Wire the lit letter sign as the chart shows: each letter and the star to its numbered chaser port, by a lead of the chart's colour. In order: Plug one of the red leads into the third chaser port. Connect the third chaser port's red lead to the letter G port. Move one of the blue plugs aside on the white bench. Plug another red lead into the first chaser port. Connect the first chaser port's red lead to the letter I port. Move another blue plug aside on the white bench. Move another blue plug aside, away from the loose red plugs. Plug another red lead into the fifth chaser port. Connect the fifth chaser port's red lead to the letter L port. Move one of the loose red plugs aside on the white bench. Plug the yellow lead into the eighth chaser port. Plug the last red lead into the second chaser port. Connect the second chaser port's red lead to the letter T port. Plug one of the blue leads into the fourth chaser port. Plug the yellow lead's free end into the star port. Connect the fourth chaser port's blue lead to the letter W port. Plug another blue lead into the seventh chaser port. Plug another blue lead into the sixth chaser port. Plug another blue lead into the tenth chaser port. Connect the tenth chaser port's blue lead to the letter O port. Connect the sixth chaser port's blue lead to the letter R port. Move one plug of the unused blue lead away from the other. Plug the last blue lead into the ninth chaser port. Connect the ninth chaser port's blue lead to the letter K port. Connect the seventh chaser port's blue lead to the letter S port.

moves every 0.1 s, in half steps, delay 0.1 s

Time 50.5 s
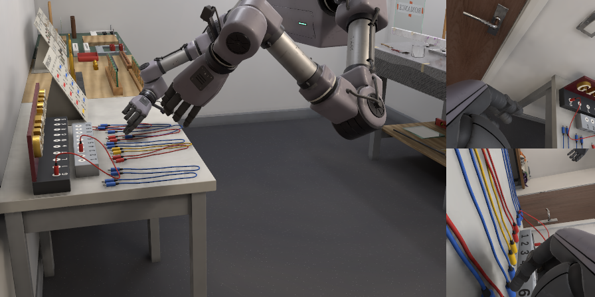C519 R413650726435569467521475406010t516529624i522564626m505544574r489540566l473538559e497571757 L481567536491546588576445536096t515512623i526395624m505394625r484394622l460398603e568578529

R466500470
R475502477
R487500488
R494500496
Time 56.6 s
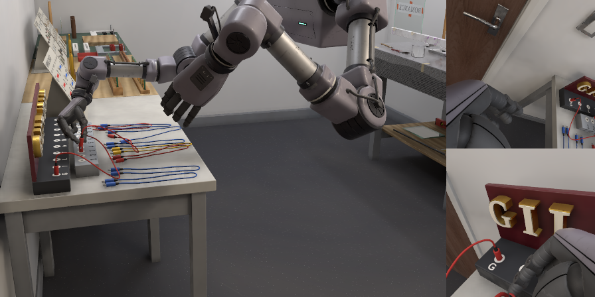C519 R391634648544574449415515449000t511536624i521556626m505544565r488542558l472540552e470586699 L481567536491546588576445536096t515512623i526395624m505394625r484394622l460398603e568578529

R498532501504512488500
R498518501t503507498i500494498
R500508500t503505499i500495499m500499501r500500501l500500501
Rm500499502r500499502l500499501
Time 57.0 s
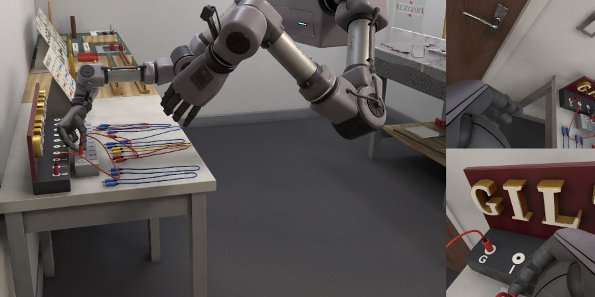C519 R391640647545572447413522456000t512536624i521557626m505545565r488542558l472540552e469585695 L481567536491546588576445536096t515512623i526395624m505394625r484394622l460398603e568578529

R500500500502502499500t502505499l500499502
Rm500500502
R500500500500500500500
hold
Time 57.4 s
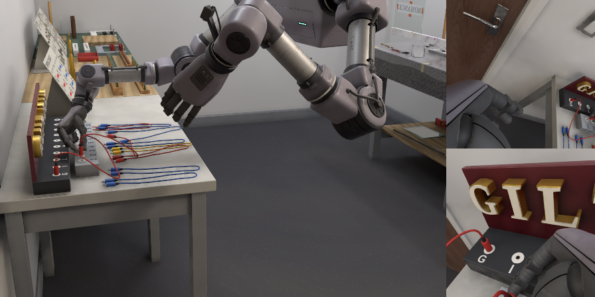C519 R391640647545572447413523457000t512535625i521557626m505544567r488541559l473539554e469585695 L481567536491546588576445536096t515512623i526395624m505394625r484394622l460398603e568578529

hold
R500504500505500496500t502507498i500494498r500500501
R500508500508500493500t502508498i500492497m500500499r500501500
R499508498506498493500m500500498r500501499l500500499
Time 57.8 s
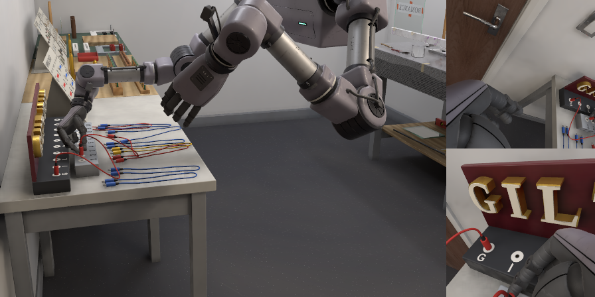C519 R391640648546572449413525457000t512535624i521557626m505544568r488541560l473539554e469584695 L481567536491546588576445536096t515512623i526395624m505394625r484394622l460398603e568578529

R500508500l500501498
R501508502m500500498r500500498
R500508500
R500508500
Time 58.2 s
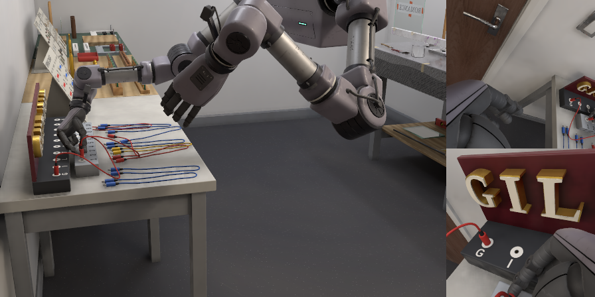C519 R391642648548572450414527457000t512535625i521556626m505544565r488542558l472540553e467583693 L481567536491546588576445536096t515512623i526395624m505394625r484394622l460398603e568578529

R503508501
R504510500
R504512500t502510497i499492497m500501499l500500499
Rt502512496i499490496r500501499
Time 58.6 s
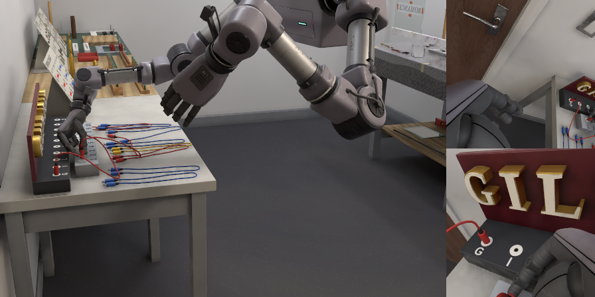C519 R391643648548572450414527457000t512535625i521556626m505544565r488542557l472540552e467582692 L481567536491546588576445536096t515512623i526395624m505394625r484394622l460398603e568578529

Rt502514496i499489496m500501499
Rt503515495i499488495m500500499
Rt504517494i499487494r500500499l500501499
Rt503513496i499489496
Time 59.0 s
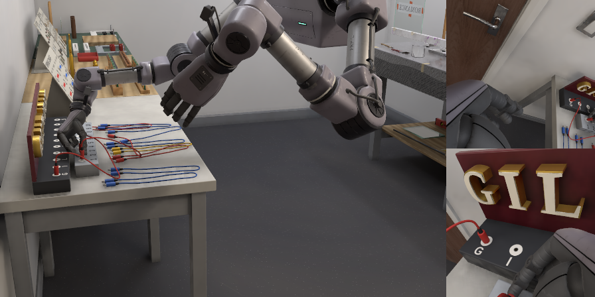C519 R391643648548572450414527457000t511536624i521555625m505545563r488543556l472540552e467582692 L481567536491546588576445536096t515512623i526395624m505394625r484394622l460398603e568578529

R503504501t501504499i500496499l500499500
R503502501t500499500i500501500m500500501r500500501l500499501
R501496502
R500490500t500499500i500501500
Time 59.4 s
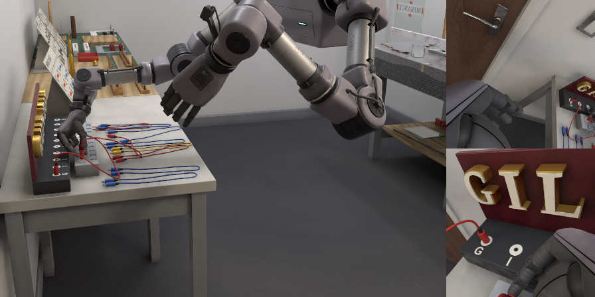C519 R391643648548572450414527457001t510535624i521557626m505545564r488543556l472539552e467582692 L481567536491546588576445536096t515512623i526395624m505394625r484394622l460398603e568578529

R502480499498500505500t501499500
R506474498495500508500t501496500i500502500
R506482498t501496500i500503500
Rt500498500
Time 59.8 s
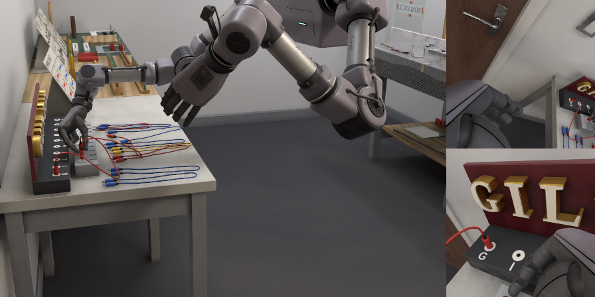C519 R392639648545573449413523456004t511532624i521558626m505545564r488543557l472539552e469585695 L481567536491546588576445536096t515512623i526395624m505394625r484394622l460398603e568578529

R499498498t502500500i500502500m500499505r500498504l500499504
Rt503501500m500500506r500498506l500498505
Rt503501500m500500506r500498506l500499505
Rt502502500i500498500m500499506r500499506l500499504
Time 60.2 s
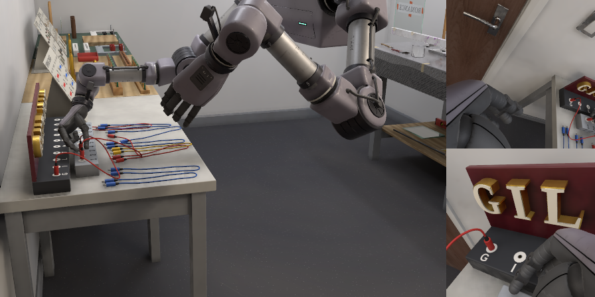C519 R392639647545573449413523456006t513531624i522561626m505544569r489541562l473538556e470586696 L481567536491546588576445536096t515512623i526395624m505394625r484394622l460398603e568578529

R502500499t502503500
R504500500t501509498i499491497m500500501r500500501l500500501
R505500502501500502500t500501500i500498500m500500501r500500501l500500501
R503502501t500500501r500501500
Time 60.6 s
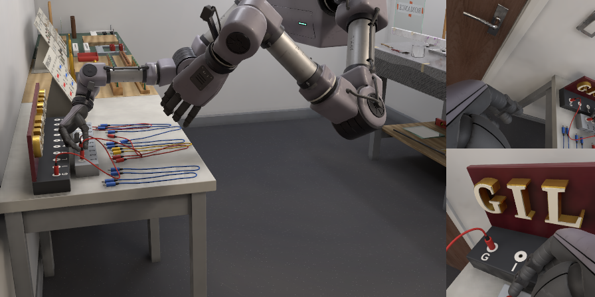C519 R392639647545573449413523456000t515537624i521555624m505543573r489540566l473537559e471586696 L481567536491546588576445536096t515512623i526395624m505394625r484394622l460398603e568578529

R500506500t501508498i499492497m500500499r500500498l500500499
R499512498t502518493i499482492m500500497r500500497l500500497
R502516499t502515495i499486494m500500497r500500497
R507520502t501508498i499493498m500500497r500500497l500500497
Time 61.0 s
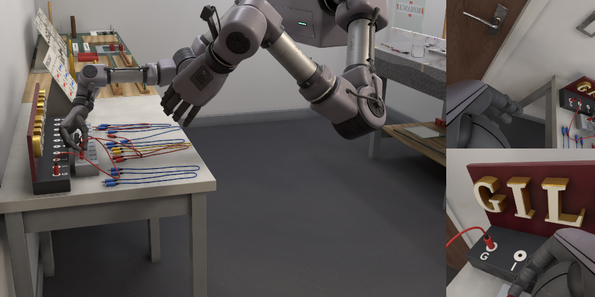C519 R392640647545573449413522456000t515538623i521553624m505543572r489540564l473537557e471586696 L481567536491546588576445536096t515512623i526395624m505394625r484394622l460398603e568578529

R510524503m500500497r500500497
R512526504t501509497i499493497m500500497r500500497l500500498
R512526504t501509497i499493497m500500497r500500497l500500498
R512526504t501507498i500495499m500500497r500501497l500501498
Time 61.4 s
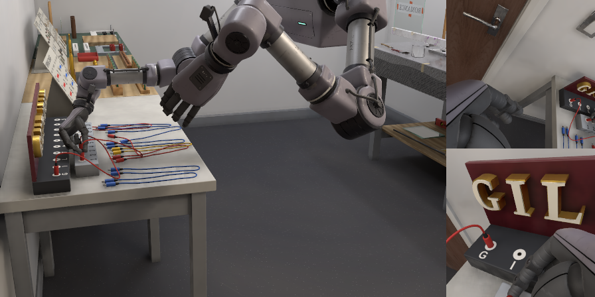C519 R392641647544573448413521456000t515537624i521553624m505543568r489540560l473537555e471586696 L481567536491546588576445536096t515512623i526395624m505394625r484394622l460398603e568578529

R514526503501500497500i500496499m500500497l500501498
hold
Rt500506498i500498499m500501499r500501499l500501499
Rt500504499i500499500m500501501r500501501l500501500
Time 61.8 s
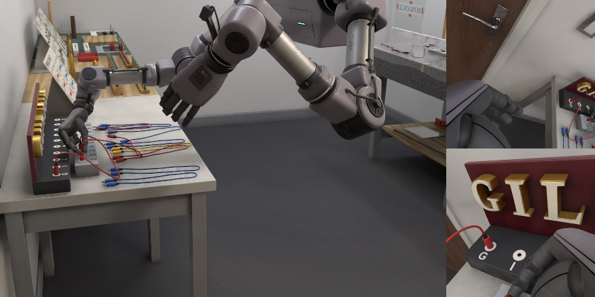C519 R391641647544573447413521456000t516536624i521552624m505544565r488541558l473538552e471586696 L481567536491546588576445536096t515512623i526395624m505394625r484394622l460398603e568578529

R515524505t500503499i500499500m500500501r500500501l500500501
R508512504t500501500
R501498504t499500500i500500499m500499499r500499499l500499500
R493488511506502500500t500499500i500501500
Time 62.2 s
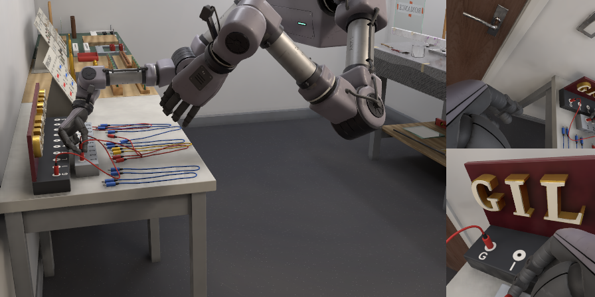C519 R391641647545573448413522456000t516535624i521553625m505544566r488542558l473539553e470586695 L481567536491546588576445536096t515512623i526395624m505394625r484394622l460398603e568578529

R486476520511506500500
R484460521520512503500t500498500i500500499
R489452517529518504500t500496500i501504500m500500503r500500503l500500502
R499450515540522509500t500494500i501509501m500500506r500499505l500499504
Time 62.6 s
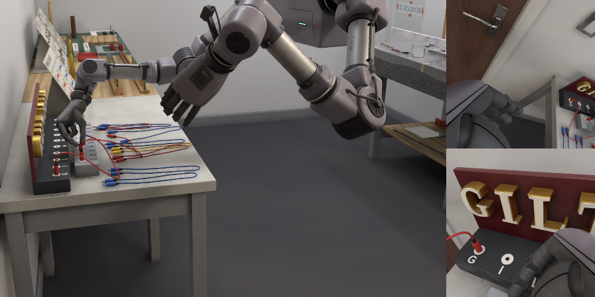C519 R389635651541579453410525464000t516534624i521554624m505543565r488541557l473538553e471586696 L481567536491546588576445536096t515512623i526395624m505394625r484394622l460398603e568578529

R506450521545524513500m500500506r500499506l500499505
R511458541549524518500t499497500i500505501m500500505r500499505l500500504
R514468561550524520500m500500504
R518480577548518521500i500501500r500500502
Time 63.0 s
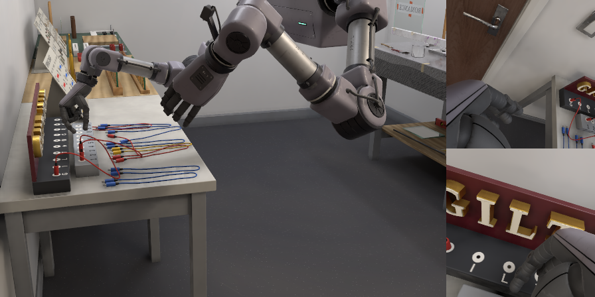C519 R389626658525594476403523488009t515529624i522563625m505543572r489540564l473538558e478592693 L481567536491546588576445536096t515512623i526395624m505394625r484394622l460398603e568578529

R519486587547514523500i500501500l500500501
R520492590546508526500
R519496593544504527500
R519500593539500526500
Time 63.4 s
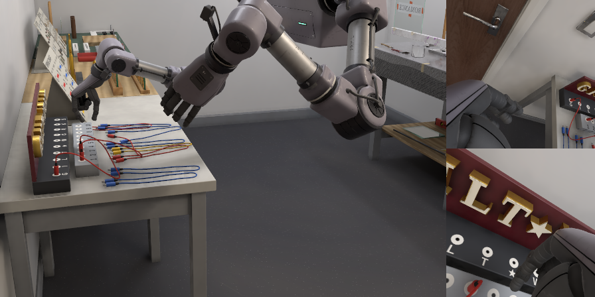C519 R393624677507600506400506503010t515528624i522564625m505543574r489540566l473538559e487598696 L481567536491546588576445536096t515512623i526395624m505394625r484394622l460398603e568578529

R519502598538496527500
R519506599538490527500
R519512599538486527500
R519520598535480526500
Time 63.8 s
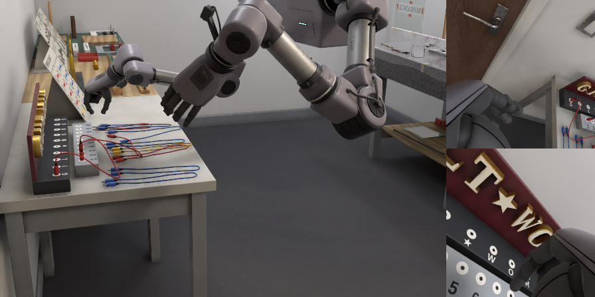C519 R395624696490595528401489499010t515528624i522564625m505543574r489540566l473538559e498601709 L481567536491546588576445536096t515512623i526395624m505394625r484394622l460398603e568578529

R520530595532476524500
R518540589532472522500
R516550579528468519500
R513560564524468514500
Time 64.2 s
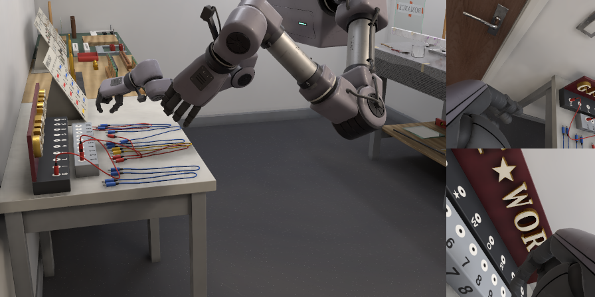C519 R399630718465580548407474476010t515528624i522564625m505543574r489540566l473538559e511598730 L481567536491546588576445536096t515512623i526395624m505394625r484394622l460398603e568578529

R510564550521470509500
R507564531515474507500
R504558518512478504500
R503552509509484501500
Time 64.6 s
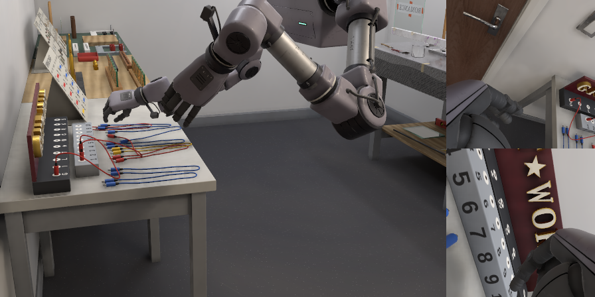C519 R400642727450570550416473454010t515528624i522564625m505543574r489540566l473538559e517593741 L481567536491546588576445536096t515512623i526395624m505394625r484394622l460398603e568578529

R502540506504488500500
R501522502
R501508502500498500500
hold
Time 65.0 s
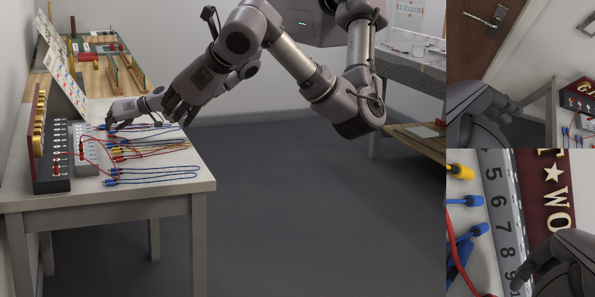C519 R400649728446569549419474447010t515528624i522564625m505543574r489540566l473538559e517593741 L481567536491546588576445536096t515512623i526395624m505394625r484394622l460398603e568578529

hold
R498508501
R497520499499498498500
R497526499
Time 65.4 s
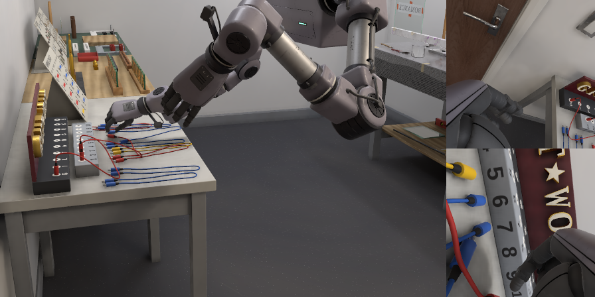C519 R400650728446569549419474447010t515528624i522564625m505543574r489540566l473538559e517593741 L481567536491546588576445536096t515512623i526395624m505394625r484394622l460398603e568578529

R497526499499498498500
R500524500
R500518500
R500512500
